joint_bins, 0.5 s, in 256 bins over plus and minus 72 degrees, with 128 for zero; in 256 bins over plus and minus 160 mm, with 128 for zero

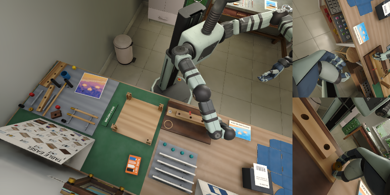R joints 104 20 8 48 -68 -85 -83, 512 -233 44, 0 0 -100, -71 71 0, 21, tips 12 22 105, 20 56 105, 5 56 105, -8 34 55. L joints 130 50 64 95 56 -52 33, 474 140 244, -32 -91 -28, -39 -14 91, 20, tips 12 -23 105, 18 -55 105, 3 -55 105, -10 -56 102. Torso joints 647. Base. Camera 439 -750 962, -33 26 -91, 57 82 3

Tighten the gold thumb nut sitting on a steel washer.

162 113 80 195 149 222 153 13 129 130 127 128 126 127 128 127 127 128 128 125 128 128 128 128 128 128 128 61 128 128 128 128 128 128 128 128 128 128 128 128 128 128 128 128
